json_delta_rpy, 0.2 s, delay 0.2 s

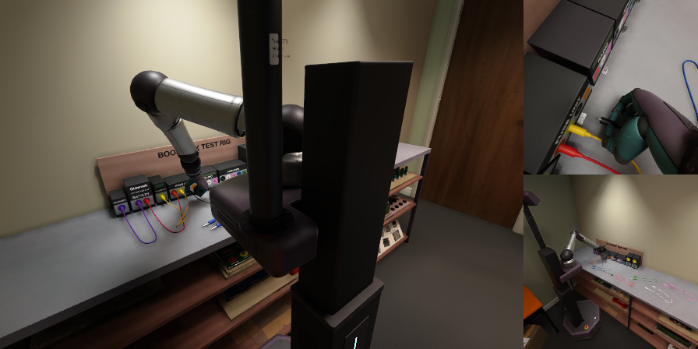R 642 66 32, 34 45 -83, 1 -88 -47, 0, tips 18 36 106, 19 56 108, 7 46 62, -10 43 56, -22 42 51. Base. Camera -328 346 515, 76 -52 -38, -58 -82 -3

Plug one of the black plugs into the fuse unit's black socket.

{"arm": {"thumb": {"thumb_x": -1.0, "thumb_y": -7.6, "thumb_z": 6.7}, "index": {"index_x": -2.0, "index_y": 5.9, "index_z": 7.1}, "middle": {"middle_x": 0.0, "middle_y": 0.0, "middle_z": -1.0}, "little": {"little_x": -0.9, "little_y": 0.6, "little_z": -0.2}}}
